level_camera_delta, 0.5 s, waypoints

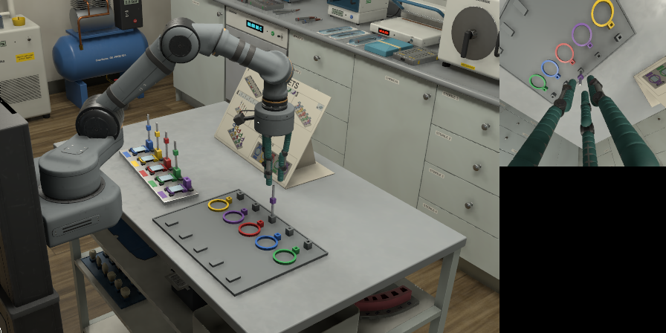R 78 808 1475, 1 100 0, -59 1 81, 28. Base. Camera 951, 1 47 88, 100 -2 0

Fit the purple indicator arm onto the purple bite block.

R499561501500500500500 B500500500
